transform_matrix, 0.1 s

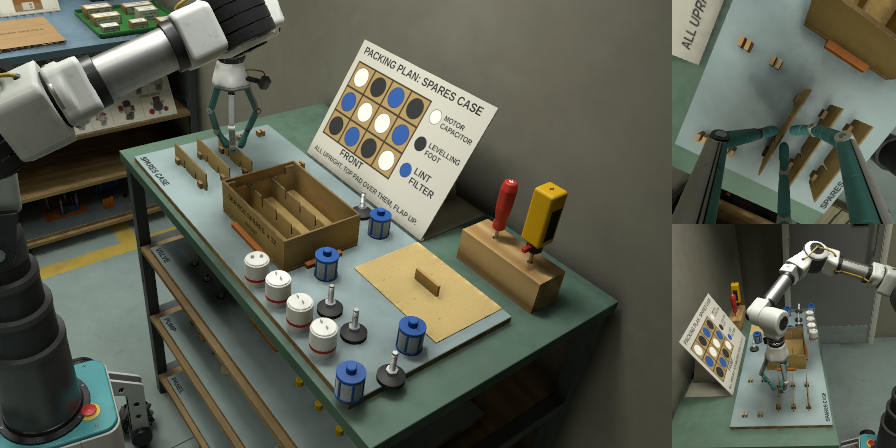R 510 139 62, 0 0 -100, -99 -16 0, 21, tips 0 -17 199, 15 8 199, -15 8 199. Base. Camera 111 -1102 764, 39 72 -57, 90 -44 7
matrix: 0.159 -0.987 -0.001 0.510 -0.987 -0.159 -0.003 0.139 0.003 0.001 -1.000 0.062; gripper: 0.021; thumb: 0.000 -0.017 0.199; index: 0.015 0.008 0.199; middle: -0.015 0.008 0.199
base: 0.000 0.000 0.000

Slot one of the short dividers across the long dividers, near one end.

matrix: 0.159 -0.987 0.000 0.510 -0.987 -0.159 -0.003 0.138 0.003 0.000 -1.000 0.052; gripper: 0.012; thumb: 0.000 -0.012 0.199; index: 0.011 0.006 0.199; middle: -0.011 0.007 0.199
